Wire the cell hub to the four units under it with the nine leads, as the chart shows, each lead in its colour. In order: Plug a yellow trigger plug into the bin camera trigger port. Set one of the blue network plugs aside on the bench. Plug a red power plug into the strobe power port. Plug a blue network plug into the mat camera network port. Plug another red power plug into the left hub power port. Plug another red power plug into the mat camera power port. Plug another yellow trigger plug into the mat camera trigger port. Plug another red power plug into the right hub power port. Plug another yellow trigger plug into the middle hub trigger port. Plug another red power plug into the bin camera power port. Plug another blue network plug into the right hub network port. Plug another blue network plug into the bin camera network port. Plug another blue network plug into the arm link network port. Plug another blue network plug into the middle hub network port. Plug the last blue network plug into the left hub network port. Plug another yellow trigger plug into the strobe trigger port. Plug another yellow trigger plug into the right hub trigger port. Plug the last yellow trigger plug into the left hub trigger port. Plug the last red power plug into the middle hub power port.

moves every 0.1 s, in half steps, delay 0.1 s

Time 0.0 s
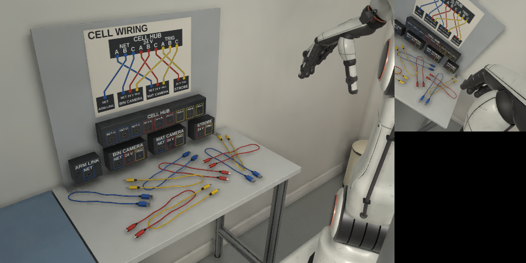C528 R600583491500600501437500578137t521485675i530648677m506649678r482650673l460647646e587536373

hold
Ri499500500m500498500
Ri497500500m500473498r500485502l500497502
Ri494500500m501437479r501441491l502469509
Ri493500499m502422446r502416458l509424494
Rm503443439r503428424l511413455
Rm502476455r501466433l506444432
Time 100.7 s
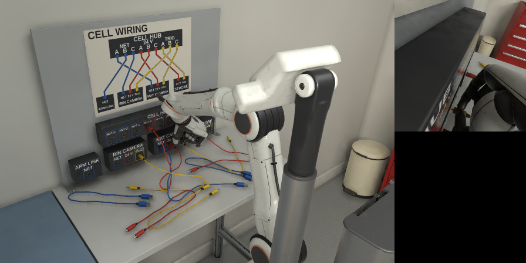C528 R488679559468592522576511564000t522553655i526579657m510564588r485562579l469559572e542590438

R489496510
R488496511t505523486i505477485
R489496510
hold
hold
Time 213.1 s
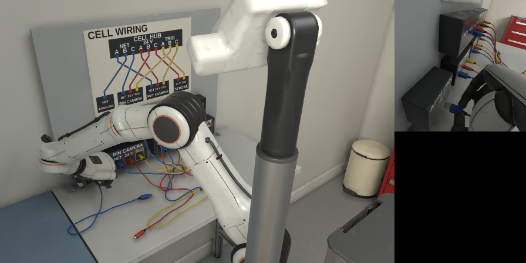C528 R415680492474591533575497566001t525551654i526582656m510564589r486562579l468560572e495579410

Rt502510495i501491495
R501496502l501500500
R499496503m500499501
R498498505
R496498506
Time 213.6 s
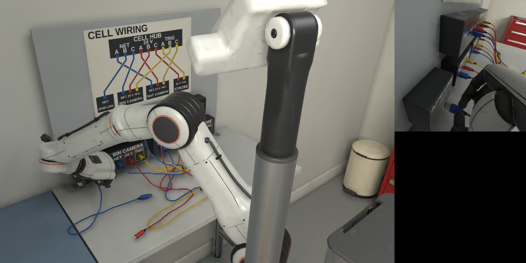C528 R414680493474591533575497566001t525551653i526582656m510564588r486562578l469560571e495579411

R496498509
R494498510
hold
Rt502511495i502490495r500500501
Rt502514494i502487494
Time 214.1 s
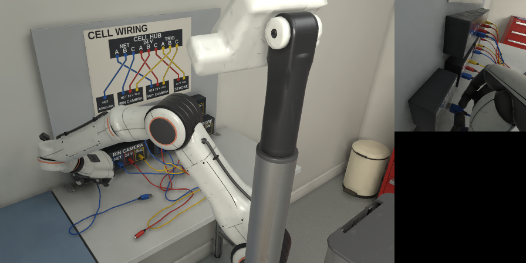C528 R413680494474591533575497566001t525551653i526582656m510564589r486562579l469560571e493580412

Rt503516492i503485492
Rt504520490i504481489l500500501
R499498503t504522488i505479487
R497498504500502500500t504523488i505478487
R496496506t504525487i505477486
R497498508
R496498509501500502500
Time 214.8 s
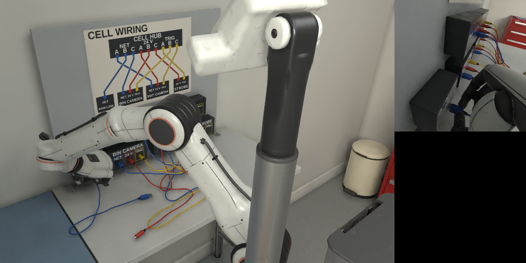C528 R413680495475591533576497565000t524551654i526582656m510564589r486562580l468560572e493581412

R494498510
R492496511
R491496514
R488496515
R489498514
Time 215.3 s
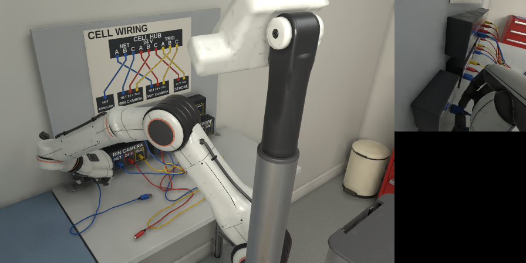C528 R412680496474591534576498565000t523552653i526583656m510564589r486562580l468560572e492582413

hold
hold
R496498506t503513495i503487494
R499496503t501500500i500499500
R499496503t500499500i500501500
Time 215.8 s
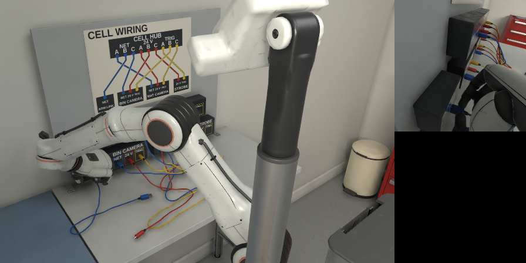C528 R412680497474591534576498565000t523552653i526582656m510564589r486562580l468560572e492582413

R501492502t500498500i499502500
R505482497t500498500i500502500
R512468489t500497500i500502500
R527458470500502500500t500497500i499503500m500499502r500499501l500499501
R543458449500508500500t501497501m500499508r500497505l501497504
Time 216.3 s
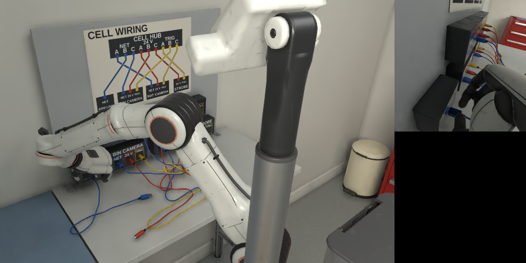C528 R413675495474591534576498565005t522548654i525586657m510564589r486562580l468560572e494580412

R559468427500526500500t502498501r500495506l501497508
R571480410499544498500i500501500m499500509r500498508l501498505
R574492403499554498500m499500508r500499505
R578496402498560501500m500500503r500500503l501498504
R578498402498564501500m500500503r500500503
